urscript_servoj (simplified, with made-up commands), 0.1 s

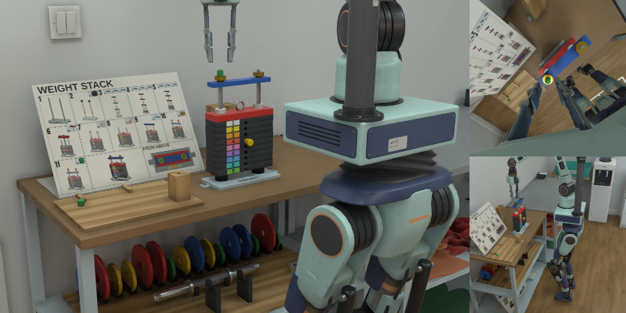R joints 21 15 37 108 -10 60 51, 453 83 333, 0 0 -100, -51 -86 -1, 36. Torso joints 430. Base. Camera -844 932 502, 79 -55 -27, -57 -82 0
servoj([0.3695, 0.2586, 0.6500, 1.8843, -0.1763, 1.0507, 0.8874])
rq_move(188)
set_torso([0.430])
set_base([0.000, 0.000, 0.0000])

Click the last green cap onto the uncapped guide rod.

servoj([0.3569, 0.2647, 0.6536, 1.8719, -0.1751, 1.0627, 0.8963])
